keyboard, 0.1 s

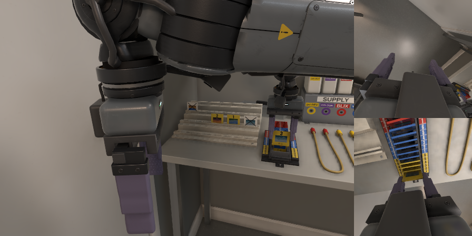R 308 318 670, -1 100 0, 93 1 -38, 49. L -48 176 240, 0 100 0, 2 0 100, 94. Base. Camera 397, -2 34 94, 100 6 0

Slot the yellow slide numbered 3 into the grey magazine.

R> f3 x3
